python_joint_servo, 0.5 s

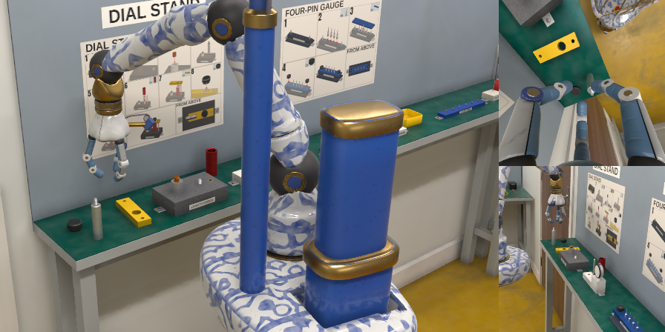R joints -64 18 -23 105 7 57 -97, 370 301 158, 3 1 -100, -71 71 -1, 34, tips 0 -25 146, 22 12 147, -21 12 146. Torso joints 475. Base. Camera -1149 717 895, 81 -41 -42, -44 -90 2
arm.servo_j([-1.109, 0.307, -0.396, 1.834, 0.128, 1.000, -1.692])
arm.gripper.move(0.034)
arm.move_thumb(0.000, -0.025, 0.146)
arm.move_index(0.022, 0.012, 0.147)
arm.move_middle(-0.021, 0.012, 0.146)
torso.move(0.475)
base.move(0.000, 0.000, 0.000)

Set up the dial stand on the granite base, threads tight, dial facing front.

arm.servo_j([-1.072, 0.394, -0.273, 1.745, 0.127, 1.020, -2.087])
arm.move_index(0.022, 0.012, 0.146)
arm.move_middle(-0.022, 0.012, 0.146)
